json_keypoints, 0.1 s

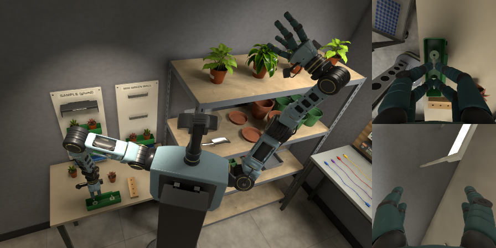R 167 -193 1157, 53 78 33, -65 13 75, 112, tips 19 -66 131, 19 66 131, -19 66 131, -19 -66 131. L 96 509 112, 0 -1 -100, 86 52 0, 1, tips 18 9 131, 19 -9 131, -19 -6 130, -19 6 130. Base. Camera -650 2 1421, 75 5 -66, 16 -98 11
{"right": {"points": [102.8, -286.4, 1117.7, 209.5, -201.2, 1107.6, 123.7, -183.9, 1206.0], "thumb": [18.6, -65.9, 131.2], "index": [18.6, 65.8, 131.2], "middle": [-18.6, 65.8, 131.2], "ring": [-18.6, -65.7, 131.2]}, "left": {"points": [95.4, 510.0, 232.3, 104.8, 514.5, 112.2, 86.5, 503.5, 112.3], "thumb": [18.4, 8.9, 130.9], "index": [18.6, -8.6, 131.1], "middle": [-18.6, -6.0, 129.9], "ring": [-18.6, 5.6, 129.9]}, "base": [0.0, 0.0, 0.000]}

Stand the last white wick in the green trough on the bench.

{"right": {"points": [102.9, -286.1, 1117.7, 209.6, -201.0, 1107.6, 123.8, -183.7, 1206.0], "index": [18.6, 65.7, 131.2], "middle": [-18.6, 65.7, 131.2]}, "left": {"points": [95.4, 506.7, 209.7, 105.3, 513.2, 89.9, 88.3, 502.8, 89.6], "thumb": [18.4, 0.5, 127.7], "index": [18.6, 5.3, 125.0], "middle": [-18.6, 4.1, 125.1], "ring": [-18.6, -4.4, 125.2]}, "base": [0.1, 0.1, 0.000]}
